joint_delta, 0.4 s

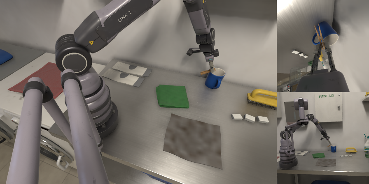R joints 3 55 88 -37 8 -108, 601 -44 141, 49 -11 -86, 57 79 22, 11. Camera 14 -426 569, 30 64 -71, 91 -42 0

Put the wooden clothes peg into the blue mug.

R490521417230521569489
